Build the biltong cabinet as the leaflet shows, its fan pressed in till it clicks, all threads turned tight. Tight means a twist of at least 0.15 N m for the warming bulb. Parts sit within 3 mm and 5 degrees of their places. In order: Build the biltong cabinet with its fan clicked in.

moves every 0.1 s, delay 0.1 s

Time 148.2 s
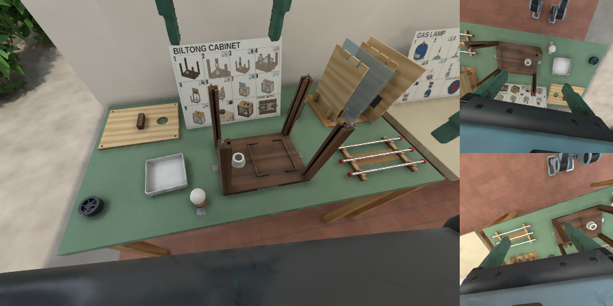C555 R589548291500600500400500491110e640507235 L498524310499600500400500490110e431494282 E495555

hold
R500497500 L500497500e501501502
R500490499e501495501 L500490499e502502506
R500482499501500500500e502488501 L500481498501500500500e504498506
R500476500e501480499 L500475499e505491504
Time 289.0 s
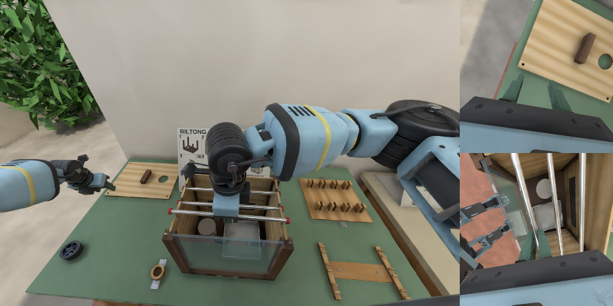C540 R498601304500600500507500600009e576541310 L368648363496593537600501510050e380561274 E494540

hold
hold
hold
R501501500500499499500
R501502499
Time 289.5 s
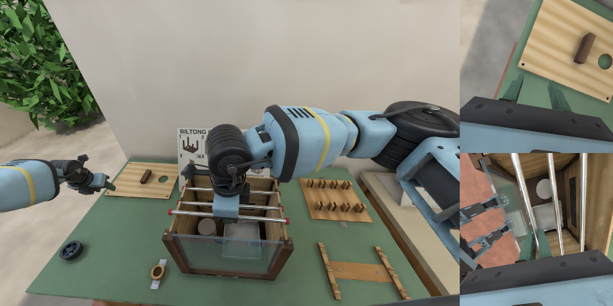C540 R498601304500600500507500600009e576542310 L368648363496593538600501510050e380561274 E494540

R500504499500500499500
R500505499500500499500
R500505500
R501505501
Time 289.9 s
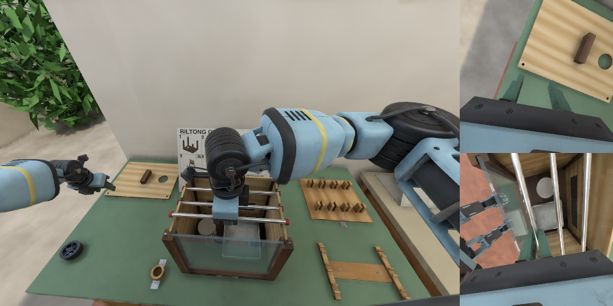C540 R499602303501600500506500600009e575543310 L368648363496593538600501510050e380561274 E494540

R501505500
R500505500
R500505500
R500505500
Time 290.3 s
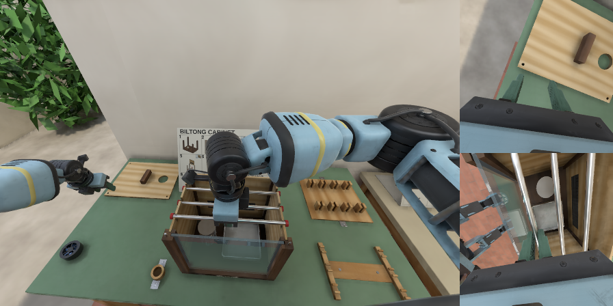C540 R499605303501600500506500600009e575544310 L368648363496593538600501510050e380561274 E494540

R500505500
R500505500
R500505500
R500505500
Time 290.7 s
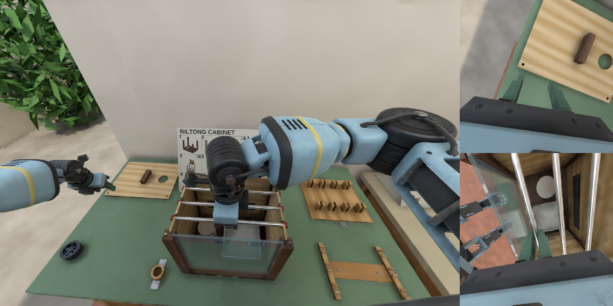C540 R499607303501600500506500600009e575545311 L368648363496593538600501510050e380561274 E494540

hold
hold
hold
R500500500500500500517
hold
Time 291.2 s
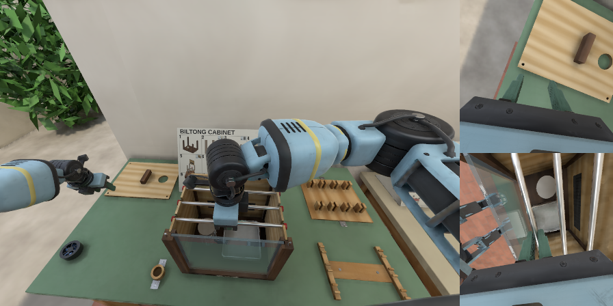C540 R499608303501600500506500600009e575546311 L368648363496593538600501510050e380561274 E494540

hold
hold
hold
hold
R500490500
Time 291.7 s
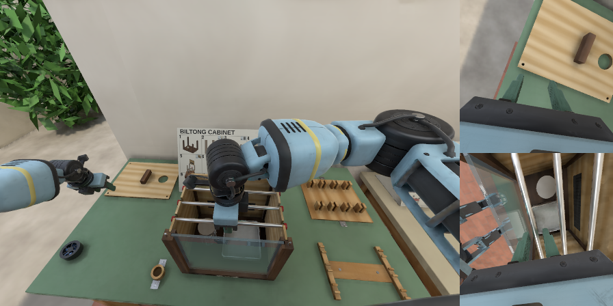C540 R499608303501600500506500600026e575546311 L368648363496593538600501510050e380561274 E494540

R500479500
R500470500e500482499
R500468499e500479498
R500473499
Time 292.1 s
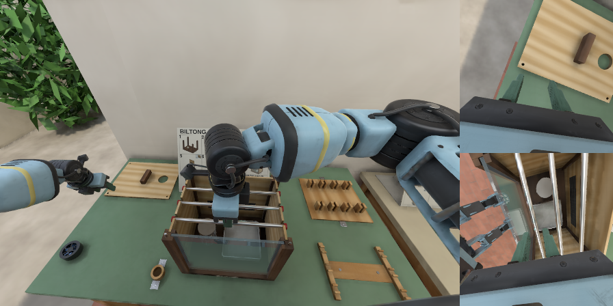C540 R499598303501600500506499600026e575541310 L368648363496593537600501510050e380561274 E494540

R500481500
R500491500
R500497501
hold
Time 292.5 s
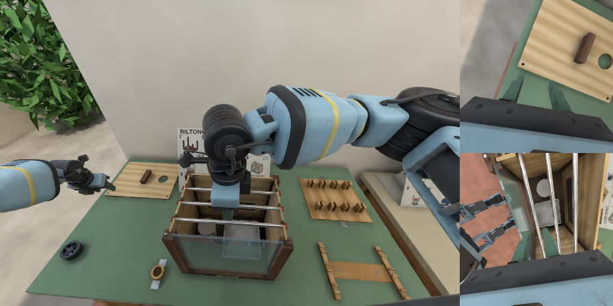C540 R499592303502600500506499600026e575536310 L368648363496593538600501510050e380561275 E494540

hold
B501501499
B507505492
B517512479
B528520466
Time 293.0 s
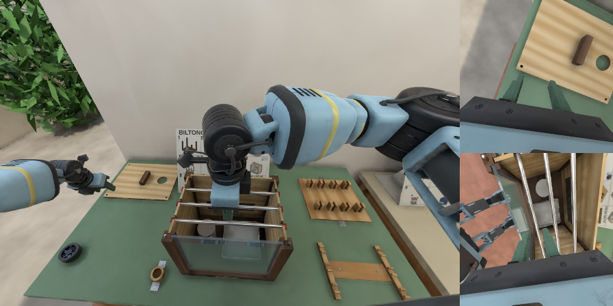C540 R498592304501600501506499600026e574536311 L367647363495592538600501510050e379561276 E494540

B536525459
B537526458
B531522464
B521515475
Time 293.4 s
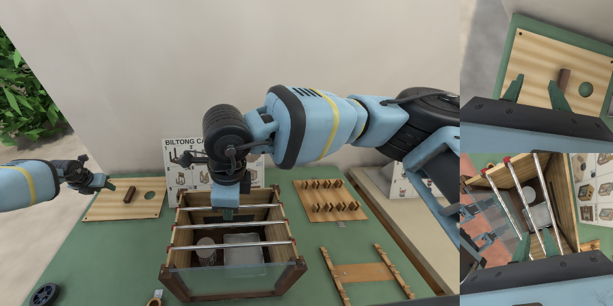C541 R499592303502600500506500600026e576536308 L368649363496593537600501509050e381561270 E494540

B509506489
hold
R502499497500500500500
hold
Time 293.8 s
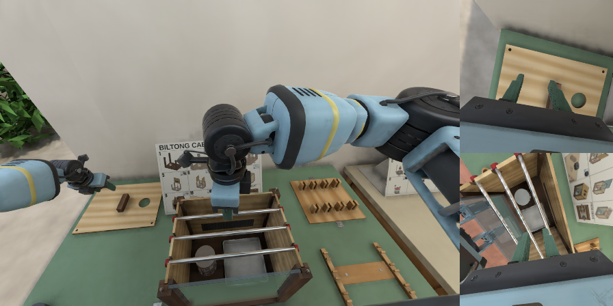C540 R499592303502600500506500600026e575536310 L368648363496593537600501510050e380561275 E494540

hold
hold
hold
hold
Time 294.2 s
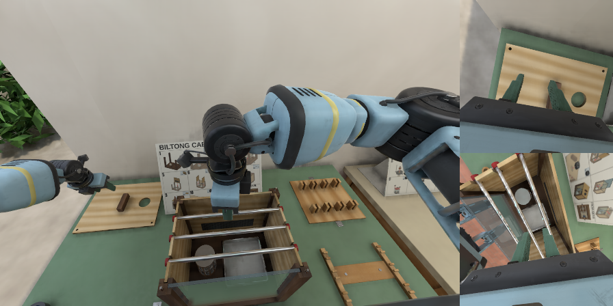C540 R499592303502600500506500600026e575536309 L368648363496593537600501510050e380561274 E494540

hold
hold
L509503497
L519506492
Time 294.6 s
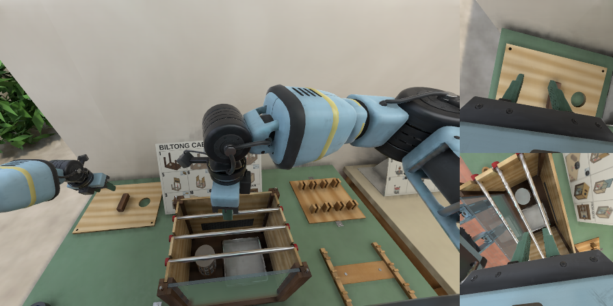C540 R499592303502600500506500600026e575536310 L368648363496593538600501510050e380561274 E494540

L528508488
L531509487
L526509489e497499497
L518506493e498502497
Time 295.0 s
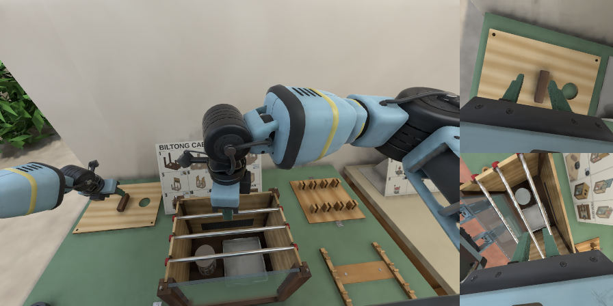C540 R499592303502600500506500600026e575536310 L380652358496592538600501509050e378558273 E494540

L509503496e499502499
hold
L500500499499500500500
hold
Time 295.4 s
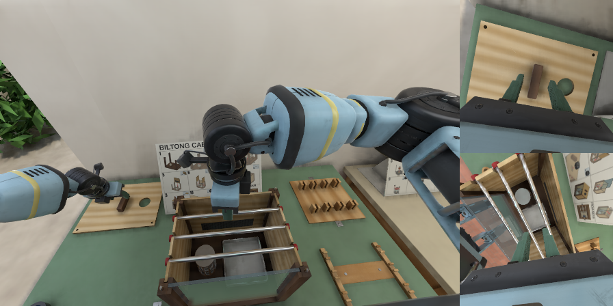C540 R499592303502600500506500600026e575536310 L384653357496593538600501510050e377559273 E494540

hold
L501506501
L502513501
L501518500
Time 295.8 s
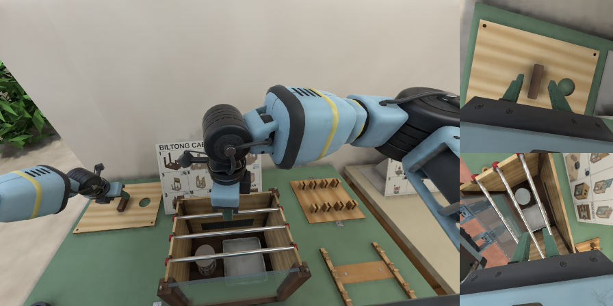C540 R499592304502600500506500600026e575536310 L384655357496593537600501509050e378559273 E494540

L500518500
L500516500
L500512500
L499507500
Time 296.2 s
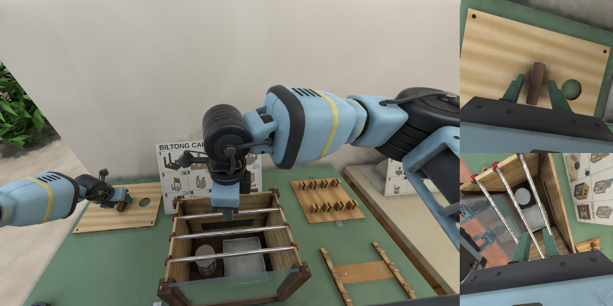C540 R499592303502600500506500600026e575536310 L384662357496593537600501509050e381564274 E494540

hold
hold
L500500500500500499460
L500500500500500500460
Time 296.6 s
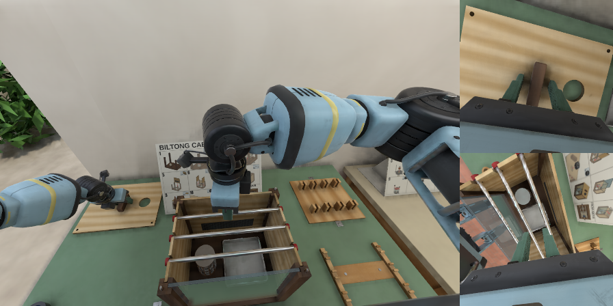C540 R499592304502600500506500600026e575536310 L384663357496593537600500510044e381566275 E494540

L500501499500500500460
L501500500500500500471
hold
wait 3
R509500501 L500491500
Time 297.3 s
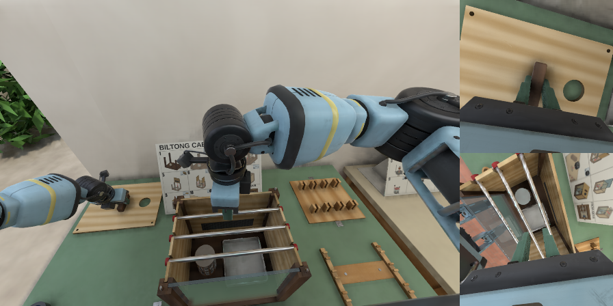C540 R499592303502600500506500600026e575536310 L384663357496593537600501510022e381566275 E494540

R520500503 L500479500
R534499505 L500461501
R544499507 L501450499
R549500508 L500445499e485469489
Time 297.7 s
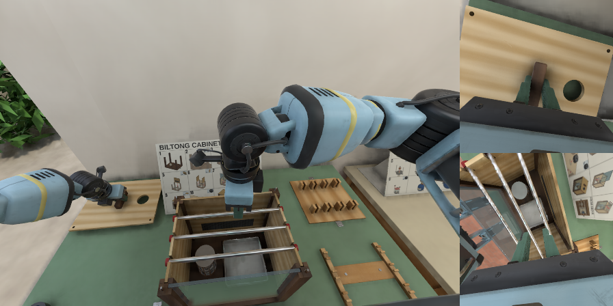C540 R507592305502600500506500600026e584537308 L384655356496593537600501510022e378560273 E494540

R550500508 L500445500e488470489
R550500509 L500446500e490472489
R550499509 L501445500e492474489
R551500508 L500445499e493477490
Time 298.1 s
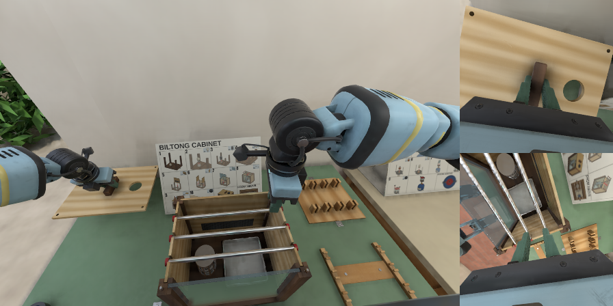C540 R528592309501600500506500600026e605539300 L384632356496593537600501510022e372547268 E494540

R551500508 L501443500e494478489
R551501508 L504446498e496479491
R551499508 L508446497e497478490
R550499508 L516450492500501500500e498479491
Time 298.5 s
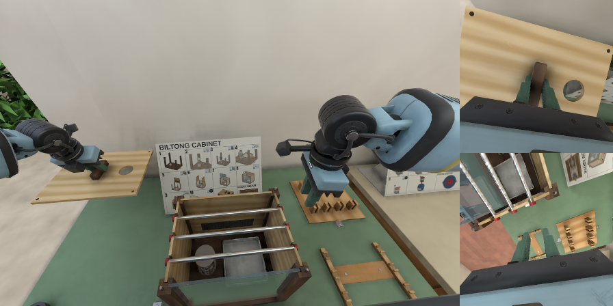C540 R550592313501600500506500600026e623541286 L384608356495593537599501510022e370537263 E494540

R549499508 L525454488
R543500507 L535464483
R536500506 L542475480
R526500504 L546485478
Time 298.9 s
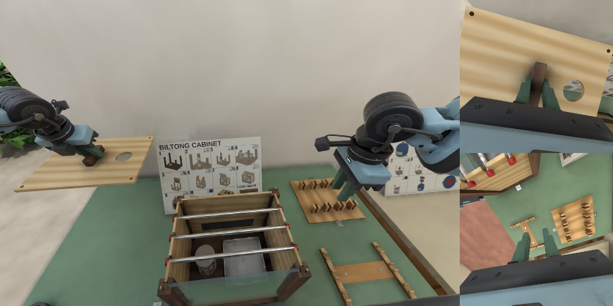C540 R571591316501600500506500600026e634543272 L395589351496593537600501510022e369529259 E494540

R517500503 L548492477e505487502
R508500501 L548497476
R502500500 L549499476
R500500500 L548500476
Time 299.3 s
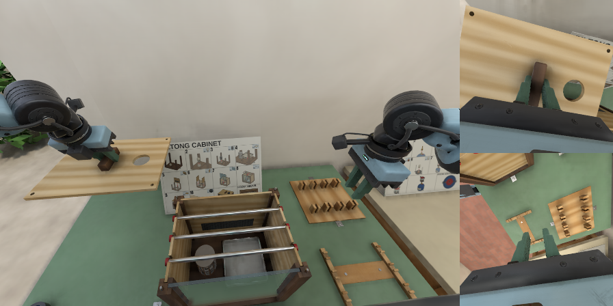C540 R579591318501600500506500600026e637544267 L415585341495593537600501510022e371524260 E494540

L548499477
L549499476e519486516
L549499476e523484518
L548499476e524487519
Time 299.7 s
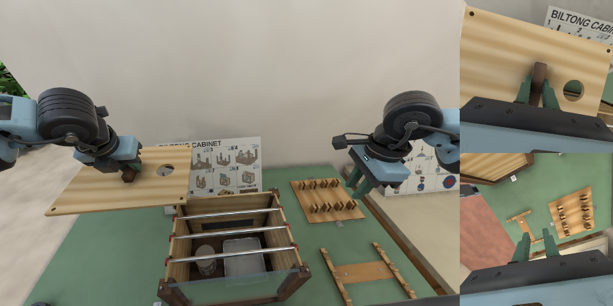C540 R579591318502600500506500600026e637544267 L436585331496593537600501510022e377520265 E494540

L548499476e528489521
Re500498500 L548500476e532487522
L548499477e534488521
L548499476e539487520
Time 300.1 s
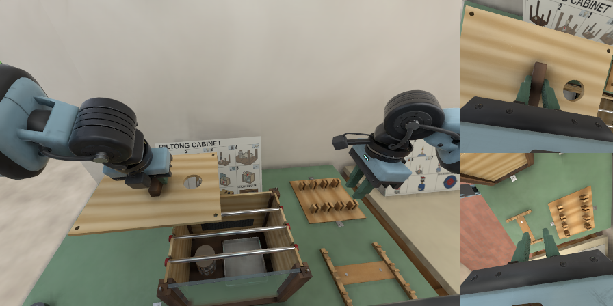C540 R579591317502600500506500600026e637544267 L457585320496593537600501510022e389514274 E494540

L548501476e541490520
L548498477e544489517
L548499476499501500500e546490515
L548500476e550493513
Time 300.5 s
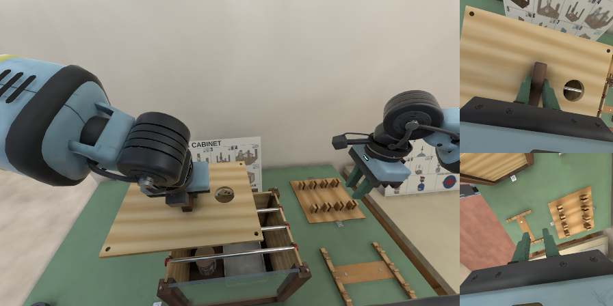C540 R579591318502600500506500600026e637543267 L478585310496593537600500510022e407509283 E494540

L546501477500500500500e549494510
L537510481e543501509
L527516487
L514519493
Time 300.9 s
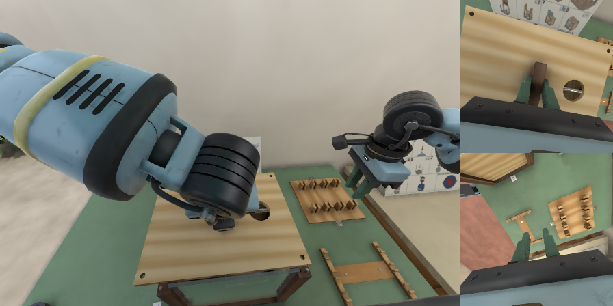C540 R579591318502600500506500600026e636543267 L497587301496593537600501510022e428507288 E494540

L504516498
L500508500
hold
hold
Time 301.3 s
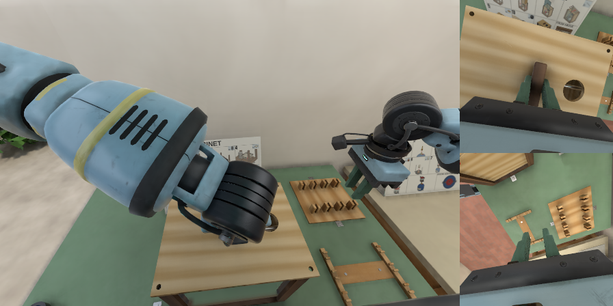C540 R579591318502600500506500600026e637544267 L501594299496593537600500509022e434511290 E494540

hold
L499499501
L498501502501500500500
L498503502
L499504500
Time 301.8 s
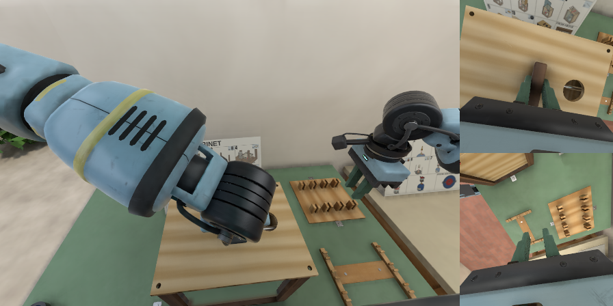C540 R579591318502600500506500600026e637544267 L500595300496593537600500509022e433511290 E494540

L501504500
L501504500
L500504500
L500504499
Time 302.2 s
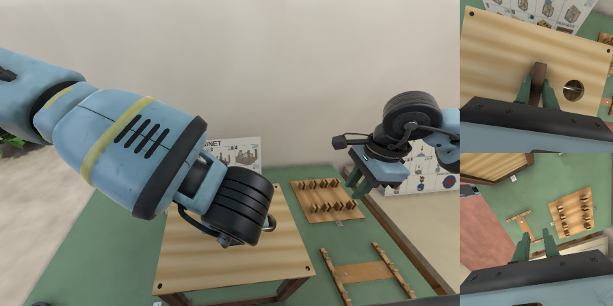C540 R579591318502600500506500600026e637544267 L500597300496593538600500509022e434512291 E494540

L500503499
L500501500
hold
hold
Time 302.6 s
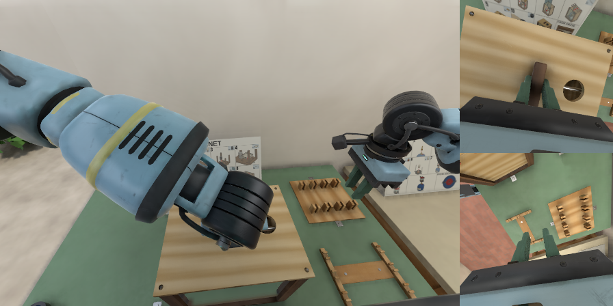C540 R579591318502600500506500600026e637544267 L500598300496593538600500509022e434513291 E494540

L500500500500500500518
hold
hold
hold
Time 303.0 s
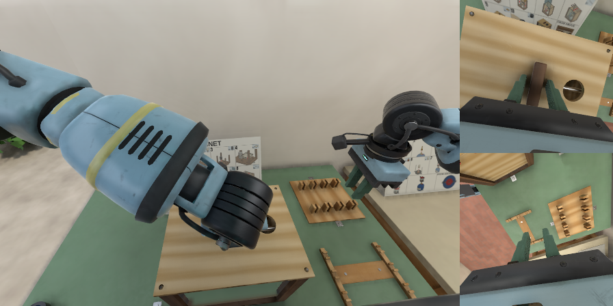C540 R579591318502600500506500600026e637544267 L500598300497593538600500509040e434513291 E494540

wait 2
L500490500
L499479500500499500540
L495470500499498499540e487483490
L488468500498496499540
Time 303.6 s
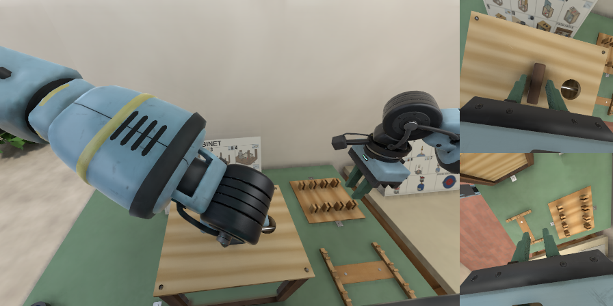C540 R579591318502600500506500600026e637544267 L500594300496593538600500510040e433511290 E494540

L471478500497494499530
L454493502497493498500
L445503504497493498500
L445506503497493499500e445506483
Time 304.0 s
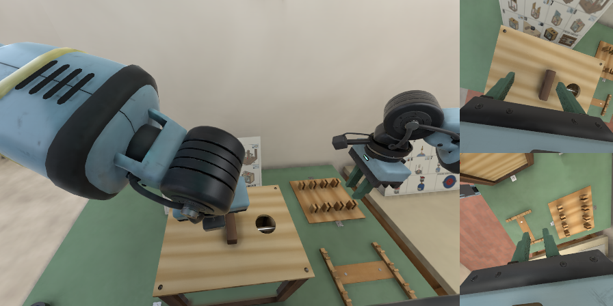C540 R579591318502600500506500600026e636544267 L488585300496594534598498518085e418507285 E494540

L446506502496493499500e447509479
L446506503497493499500e446512475
L445507503497493499500e448514471
L446506503497493499500e452516468
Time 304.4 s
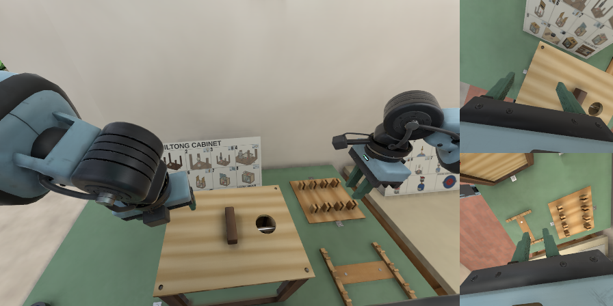C540 R579591318502600500506500600026e637544267 L464587301495596529596497528085e394511277 E494540

L446506503497493499500e455518465
L446506502497493499500e458520462
L447504498497493499500e462518458
L447507491496493499500e466524457
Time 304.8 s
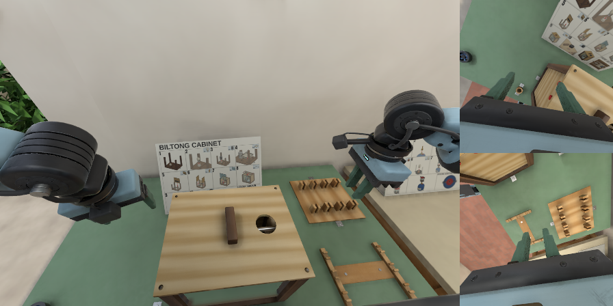C540 R579591318502600501506499600026e637543267 L441590303494597524592496538085e374519261 E494540

L451511484497493498500e469526453
L456518479497493498500
L460528478497493499500
L463534479497493499500
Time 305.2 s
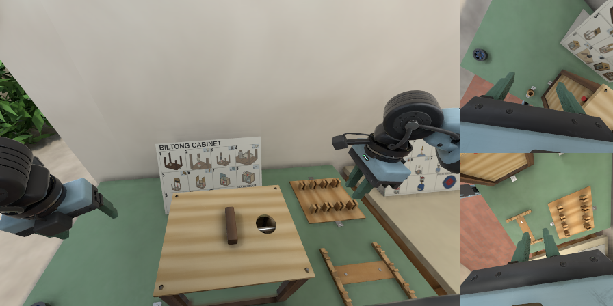C540 R579591318502600500506500600026e637544267 L419595296495598518588495548085e360531241 E494540

L464537480497493499500
L465537481497493499500
L465537480497493499500
L464537480496493499500
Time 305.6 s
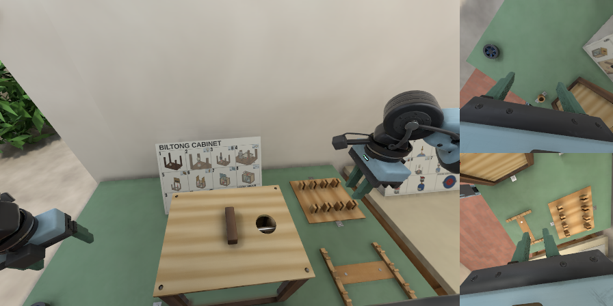C540 R579591318502600500506500600026e637544267 L403611288496599513582496557085e355545223 E494540

L464536481497493499500
L465536481497493499500e501511470
L465536480497493498500e502506475
L464536480497493498500e502501481
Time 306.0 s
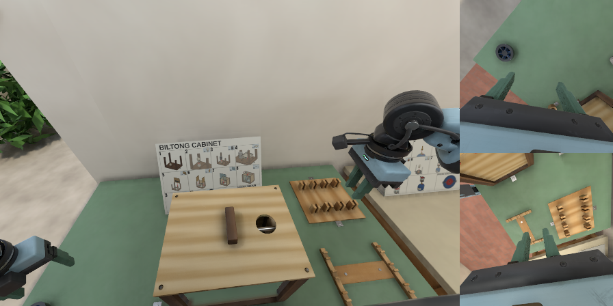C540 R579591318502600500506500600026e637544267 L388627279497600508576498565085e355553208 E494540

L464537480497493499500e501499486
L466535482498494499500
L471534484498494499500
L478530488498494499500
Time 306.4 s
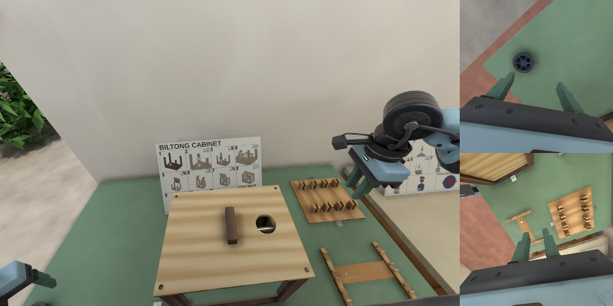C540 R579591318502600500506500600026e637544267 L372643270499600503569499572085e356553202 E494540

L486524493498496500500
L494518497499498500500
L499509500
hold
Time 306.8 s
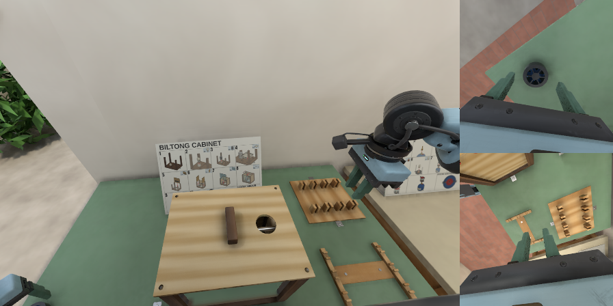C540 R579591318502600500506500600026e637544267 L366654266500600500564500576085e355553205 E494540

hold
hold
hold
L501505500499500500500
L501511499
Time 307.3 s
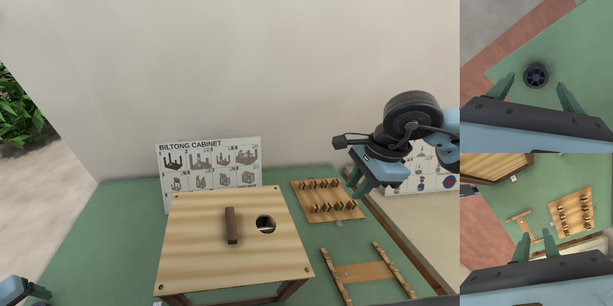C540 R579591318502600500506500600026e637544267 L366655266500600500564500577085e355553206 E494540

L501515499
L500516500
L500514500
L500510500
